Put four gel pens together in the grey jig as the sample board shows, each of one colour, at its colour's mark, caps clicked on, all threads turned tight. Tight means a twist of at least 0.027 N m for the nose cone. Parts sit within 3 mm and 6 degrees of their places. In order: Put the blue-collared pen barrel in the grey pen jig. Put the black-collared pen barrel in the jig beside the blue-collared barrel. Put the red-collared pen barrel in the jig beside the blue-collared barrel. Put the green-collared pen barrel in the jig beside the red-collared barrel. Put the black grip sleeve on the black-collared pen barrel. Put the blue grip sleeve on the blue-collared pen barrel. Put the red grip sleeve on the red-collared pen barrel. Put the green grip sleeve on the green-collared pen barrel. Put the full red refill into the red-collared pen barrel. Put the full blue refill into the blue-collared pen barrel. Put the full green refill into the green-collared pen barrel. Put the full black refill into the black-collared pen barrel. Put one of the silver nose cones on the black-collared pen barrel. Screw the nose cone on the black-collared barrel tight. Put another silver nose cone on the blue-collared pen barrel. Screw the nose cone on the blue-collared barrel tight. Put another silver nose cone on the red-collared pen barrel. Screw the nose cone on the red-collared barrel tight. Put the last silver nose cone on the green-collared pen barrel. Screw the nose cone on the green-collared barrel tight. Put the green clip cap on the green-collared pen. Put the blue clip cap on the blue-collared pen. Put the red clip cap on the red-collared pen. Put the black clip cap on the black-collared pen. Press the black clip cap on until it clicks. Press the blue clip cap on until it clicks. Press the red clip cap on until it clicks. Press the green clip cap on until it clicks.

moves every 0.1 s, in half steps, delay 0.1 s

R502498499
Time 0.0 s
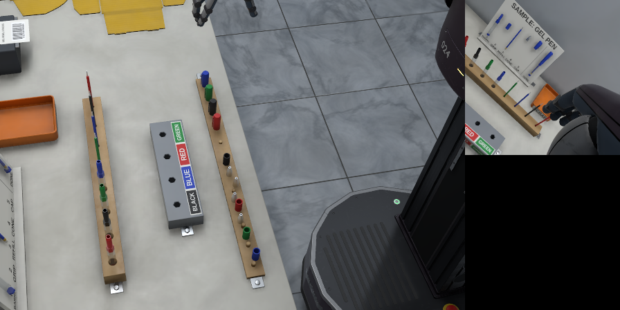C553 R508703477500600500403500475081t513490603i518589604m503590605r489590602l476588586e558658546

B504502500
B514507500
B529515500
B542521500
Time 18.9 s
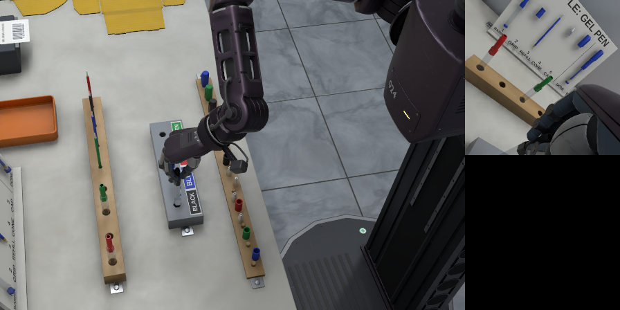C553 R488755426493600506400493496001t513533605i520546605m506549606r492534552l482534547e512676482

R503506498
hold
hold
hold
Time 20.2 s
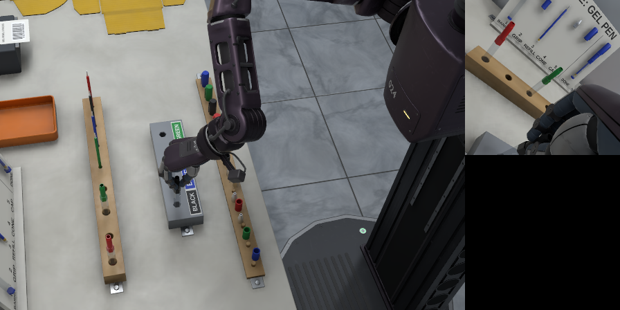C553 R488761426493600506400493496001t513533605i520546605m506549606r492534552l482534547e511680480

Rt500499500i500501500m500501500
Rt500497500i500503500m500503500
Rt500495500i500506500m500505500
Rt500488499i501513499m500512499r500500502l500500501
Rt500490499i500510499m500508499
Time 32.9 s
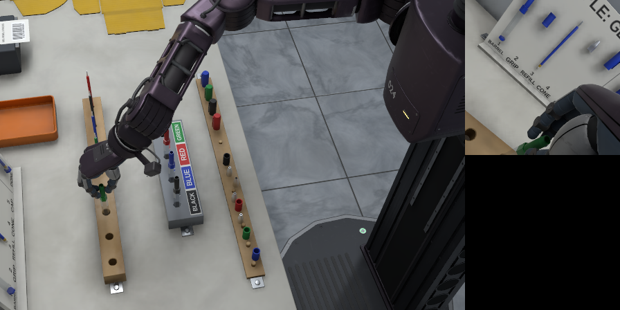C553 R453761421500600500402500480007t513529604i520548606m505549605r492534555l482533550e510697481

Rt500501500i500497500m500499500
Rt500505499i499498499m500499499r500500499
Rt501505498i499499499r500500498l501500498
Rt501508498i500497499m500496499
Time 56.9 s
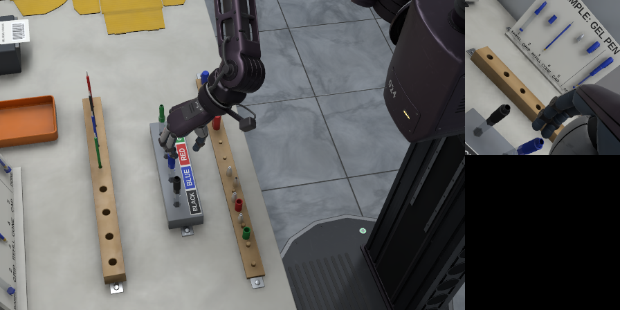C553 R493751438497600502404498470030t512518604i520560605m506560605r492534555l482532550e515677504

R587568467499470496500e485550467
R575582471499474496500e484560462
R562582474498480497500e488568465
R551572479498484497500e492566474
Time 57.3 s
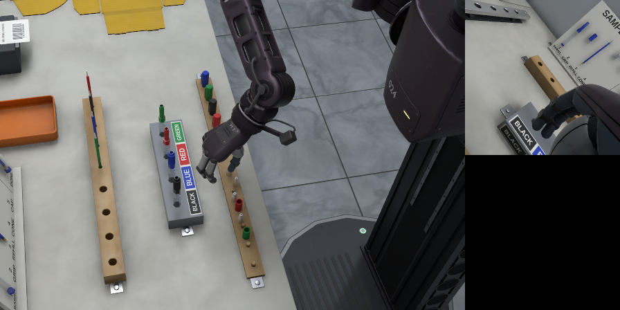C553 R509762432499600501413500451030t512518604i520560605m506560605r492534555l482532550e512685499

R537558487499488498500
R523542491499492498500
R514526495
R506512498500498500500
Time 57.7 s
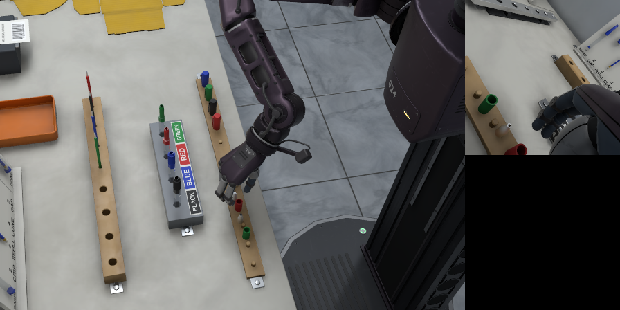C553 R517774429500600500417500444030t512518604i520560605m506560605r492534555l482532550e511696495

hold
R502500499
hold
R502500499t501505500i500495500m500495500
R502510499
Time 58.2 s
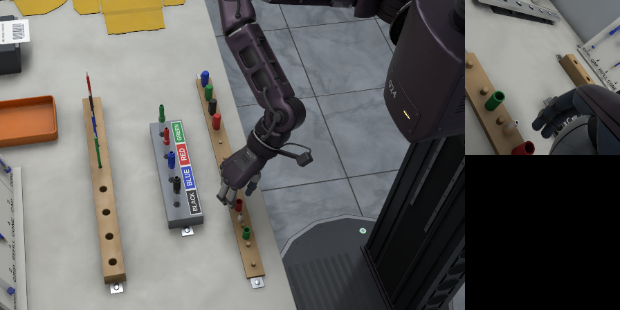C553 R518776428500600500418500443029t512518604i520560605m506560605r492534555l482532550e511697494

R502522499t500505500i500495500m500495500e501516494
R502526499t500504500i500495500m500495500e500514493
R501520497t500504500i500495500m500495500
R502512499t500504500i500495500m500495500
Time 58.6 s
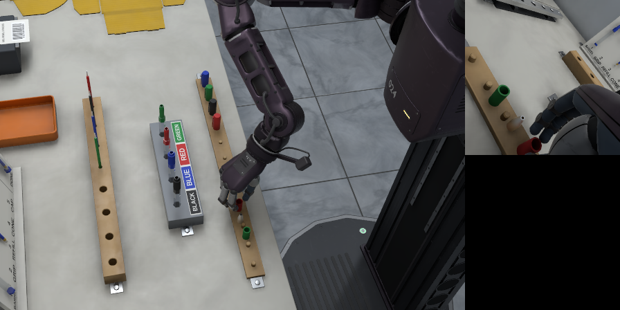C553 R518780429500600500418500443016t513524604i520553605m506553605r492534555l482532550e511699494

Rt500504500i500495500m500494500
Rt500504500i500495500m500494500
Rt500500499i500494500m500499500
Rt500504499i499498499m499498499
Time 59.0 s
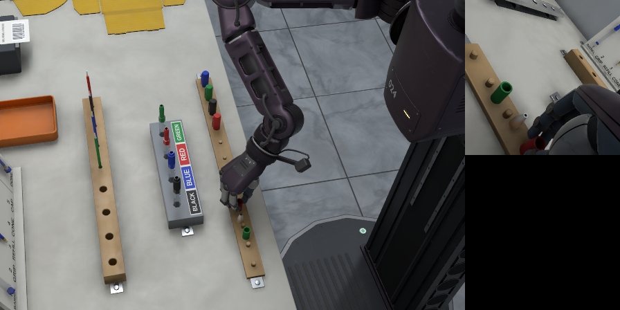C553 R518781429500600500418500443009t513527605i521548606m506548606r492534555l482532550e511700493

Rt500506498m499497498r500500498l500501498
Rl501500498
Rr500500497l501500498
Rl500500498
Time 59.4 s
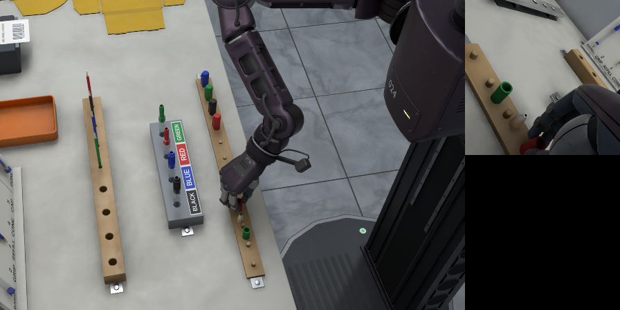C553 R518781429500600500418500443008t513528604i520548605m505548606r492534554l482533548e511700493

R502492499t500504499i499497499
R502480499
R500462500r500501499l500501499
R495446503500502500500
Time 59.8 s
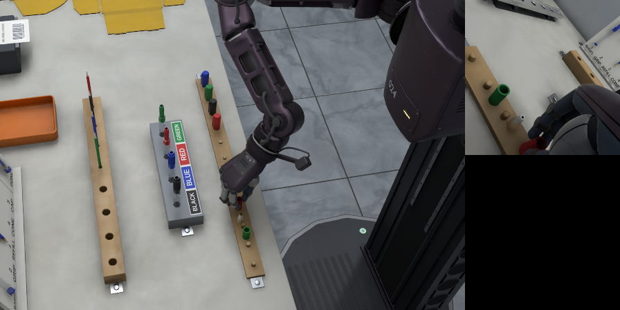C553 R517779429500600500418500443008t513527604i520548605m505548606r492534552l482533547e511699494

R480430514500508500500
R460420530500514500500e509424542
R443418541500518500500
R435418547500520500500
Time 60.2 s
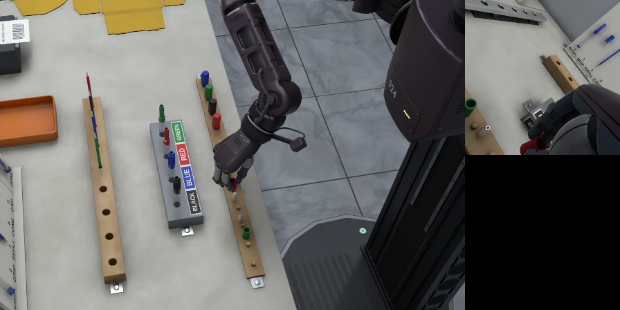C553 R512765433500600500414500448008t513527604i520548605m505548606r492535551l482534546e512690499

R432424549500522500500e528458573
R428432554501524502500e530470572
R424446559503524501500e529478560
R418462561501526502500e525480548
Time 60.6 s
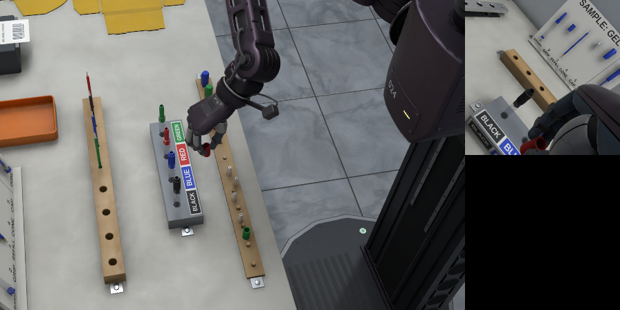C553 R499751443500600500408500461008t513527604i520548605m505548606r492535551l482534546e517679512

R422482556500524500500e519492535
R430498550500522500500
R450508537500516500500
R468514524501512502500
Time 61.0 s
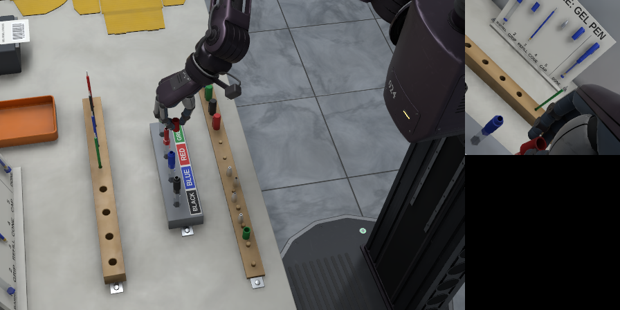C553 R484748453501600499403500476008t513527604i520548605m505548606r492535551l482534546e521677520

R485512513e500518507
hold
R500502500t499504499i500498499
hold
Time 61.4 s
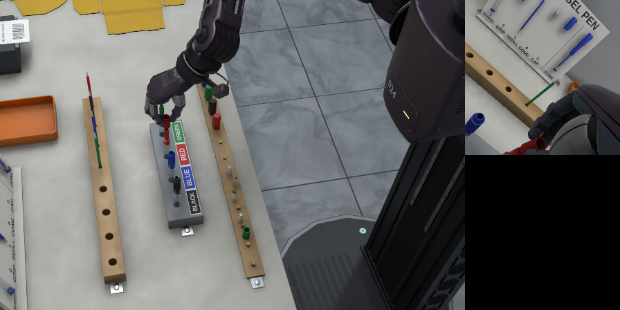C553 R481750456500600500402500480008t513527604i520548605m505548606r492535551l482534546e521680521

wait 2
R503498498
hold
R504496495
hold
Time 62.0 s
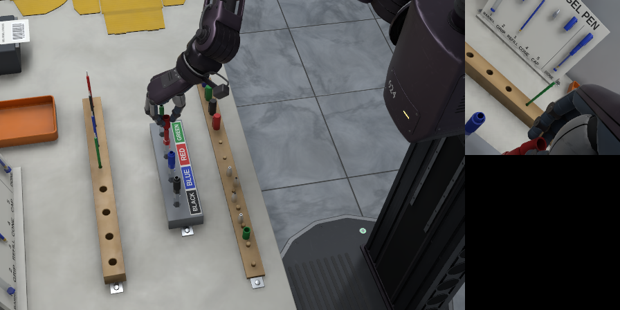C553 R481750456500600500402500480008t512527604i520548605m505548606r492535551l482534546e521680521

hold
hold
R501504497507500500500
R501508497514500503500
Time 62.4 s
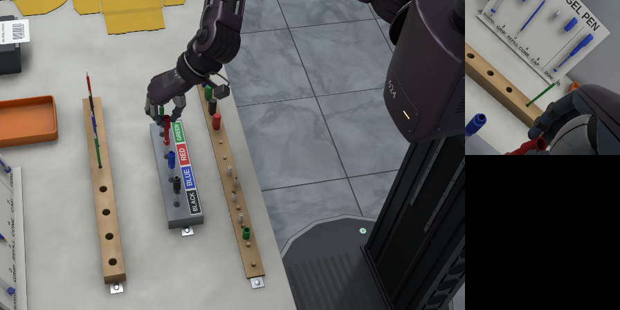C553 R481750456500600500402500480008t512527604i520548605m505548606r492535551l482534546e521680521

R502514496
R502518496
R502524499
R502528499
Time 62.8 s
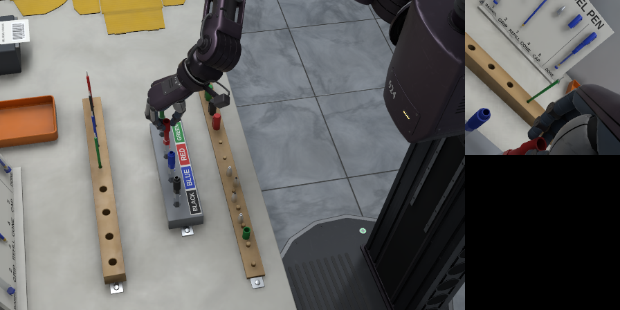C553 R481753455499600506402500480008t512527604i520548605m505548606r492535551l482534546e519680518

R502530499
R502526499
R502520499
R502512499
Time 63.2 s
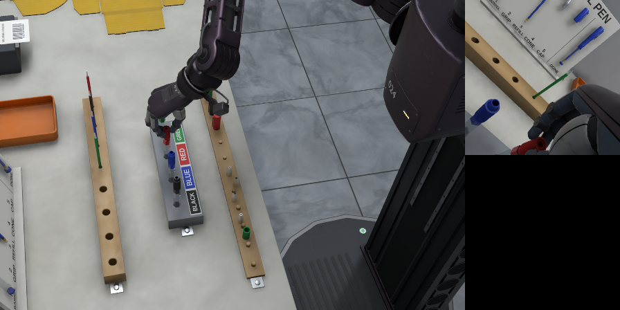C553 R481759456499600506402500480008t512527604i520548605m505548606r492535551l482534546e518684517

R503506498
hold
hold
hold
hold
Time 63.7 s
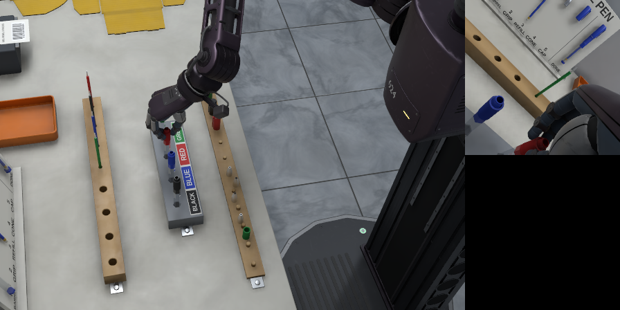C553 R481760456499600506402500480008t512527604i520548605m505548606r492535551l482534546e518685517

hold
R500500500
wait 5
Rt500502499i500499500m500499499
Rt501500500i500499500m500499500
R502498499t500498500i500502500m500502500
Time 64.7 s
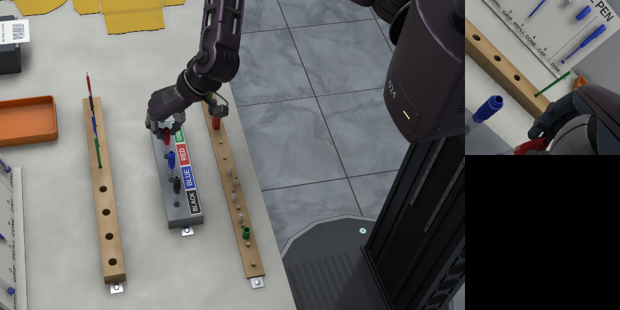C553 R481760456499600506402500480009t512527604i520548605m505548605r492535551l482534546e518685517

Rt500496500i500505500m500504500
Rt500490500i500512500m500513500r500500501l500500501
Rt500493500m500511500r500500502
Rm500507500l500500501
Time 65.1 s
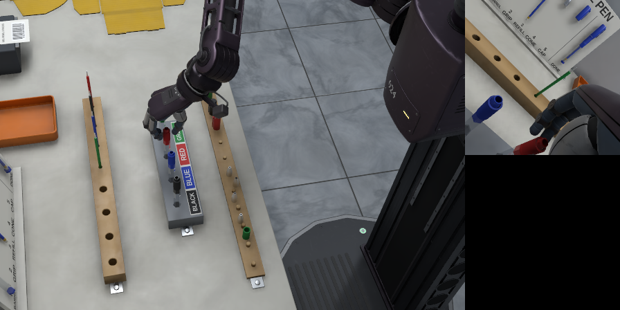C553 R481760456499600506402500480024t512520604i520556605m505557606r492534552l482534546e518685517

Rt501500500r500500502l500500501
Rl500500501
Rr500500502l500500501
Rr500499502l501499502
Rl501499502
R502490499
R503478498
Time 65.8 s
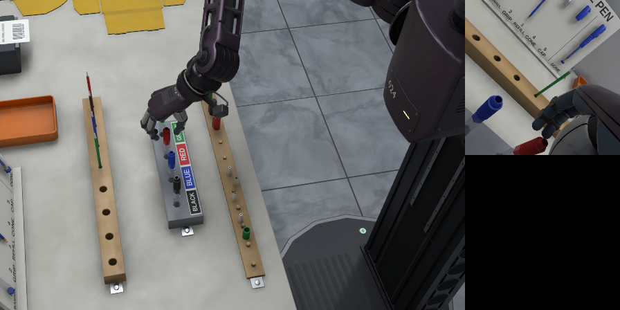C553 R481760456499600506402500480029t513519604i520560605m505561606r492534556l482533549e518685517

R509464492e502476496
R519454482e502468492
R536454461e495470479
R558466439497500499500e488478457
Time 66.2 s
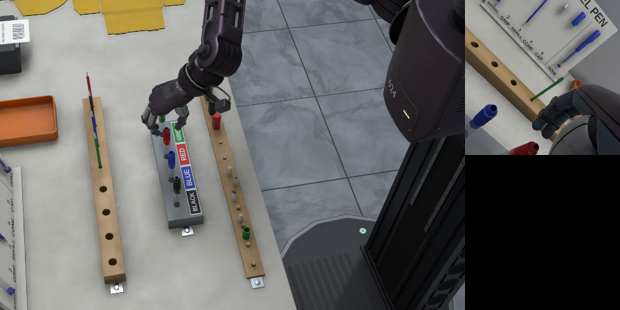C553 R482754454499600506402500480029t513519604i520560605m505561606r492533556l482533550e518681517

R572480422
R579492414496500498500
R579508414e478484404
R576530419496500498500e483480386
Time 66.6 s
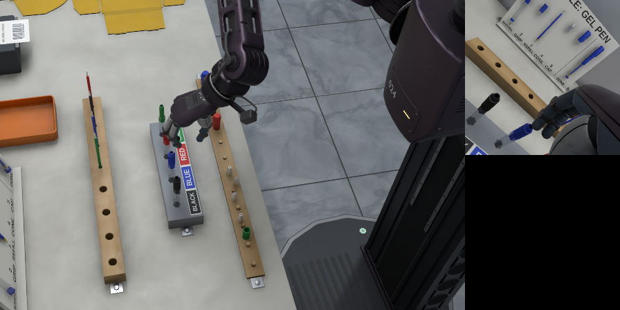C553 R494749441499600504402500480029t513519604i520560605m505561606r492533556l482533550e515678506

R572548424e488486375
R568562429497500499500e493512376
R565570432497500499500e495540390
R563572436e498562405
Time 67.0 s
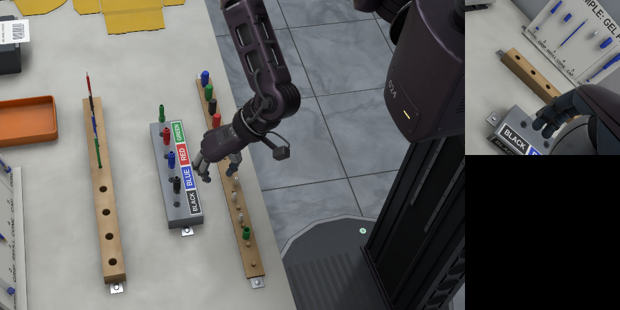C553 R508757427500600502402500480029t513519604i520560605m505561606r492533556l482533550e512676484

R556566440497500499500e502564418
R545556452497500499500
R534546465
R523536477
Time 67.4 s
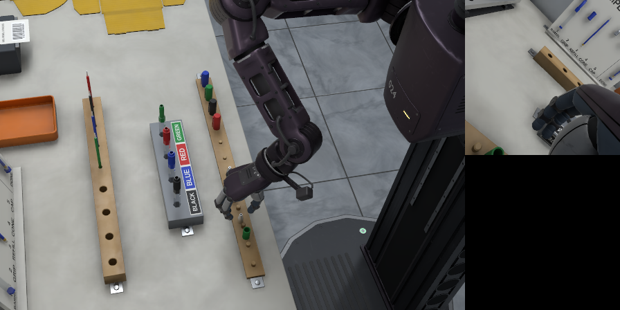C553 R518770415500600501402500480029t513519604i520560605m505561606r492533556l482533550e512688467

R514524488498500501500
hold
hold
hold
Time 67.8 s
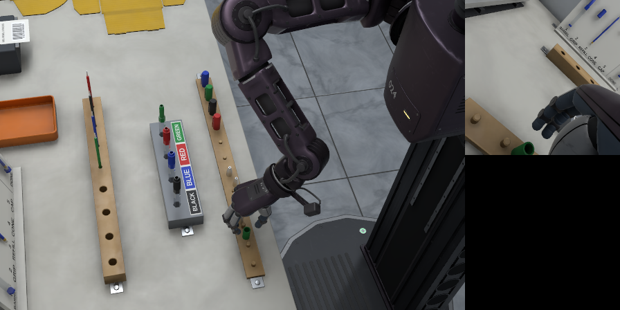C553 R521776412500600500402500480029t513519604i520560605m505561606r492533556l482533550e513693463

R502510499t500505500i500496500m500494500
R502522499
R502528499i500495500m500494500
R500522500t500504500i500495500m500494500
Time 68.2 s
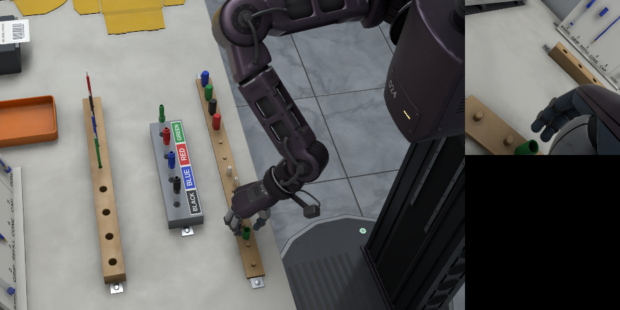C553 R521778412500600500402500480021t513523604i520557605m505556606r492533556l482533550e513695463

R500512500t500504500i500495500m500494500
R502504499t500504500i500495500m500494500
Rt500504500i500495500m500494499
Rt500504500i500495500m500494499
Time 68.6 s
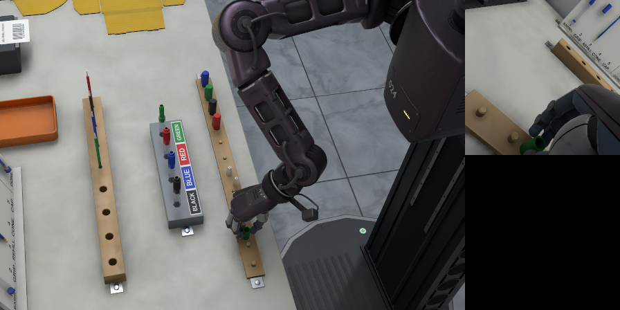C553 R521781412500600500402500480010t513527605i520551605m505549606r492533556l482533550e514697463

Rt500499500i500495500m500500499
Rt500503499i499499499m500499499
Rt500507498i499499499m500497499r500501498l500500499
Rr500500497l500500498
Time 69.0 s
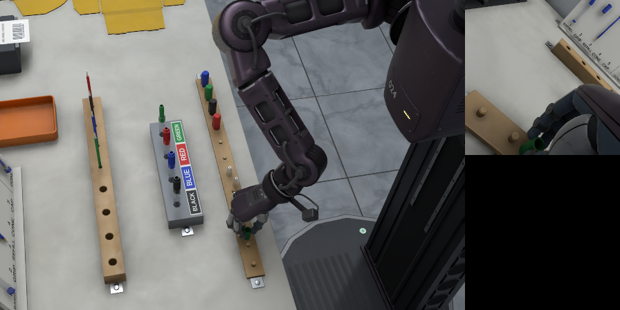C553 R521781412500600500402500480009t513526605i520548605m505548605r492533556l482533550e514697463

Rm500497499
R502492499r500500498l500500498
R500480500e498478501
R496464505e496466508
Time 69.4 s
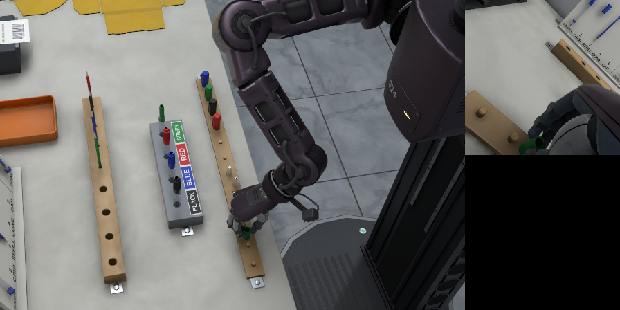C553 R521780412500600500402500480008t513527605i520549605m505547606r492534553l482533547e514697463

R492448513r500501499l500501499e495452521
R480436531e490440546
R463432552e489434573
R449432571e492432598
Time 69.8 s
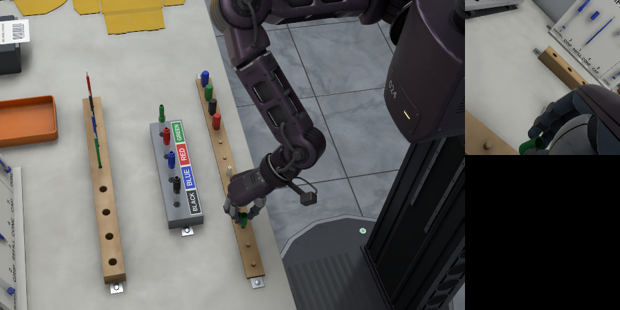C553 R518770416500600500402500480008t513527605i520549605m505547606r492535552l482534546e513689467

R442434578e500434607
R442436581e510436610
R443442580e516444612
R442446581
